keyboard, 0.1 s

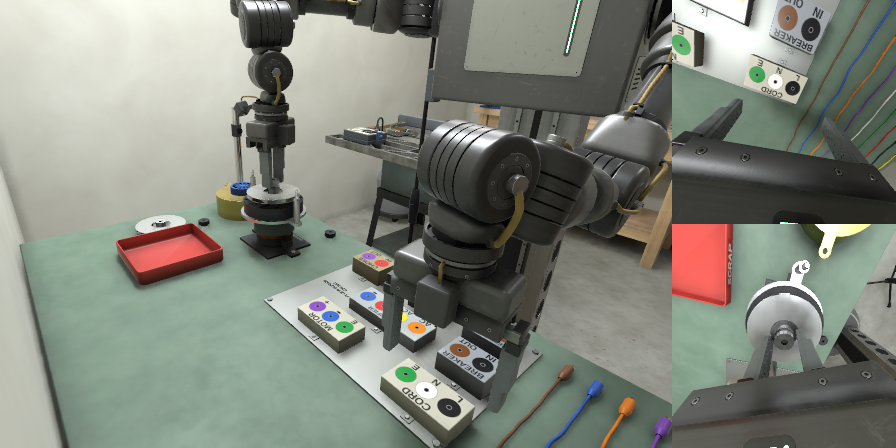R -122 245 787, 0 100 0, 39 0 92, 34. L 118 293 318, 0 100 0, 74 0 -67, 110. Base. Camera 1253, 1 40 92, 100 -3 0

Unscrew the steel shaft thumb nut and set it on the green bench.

R> e13
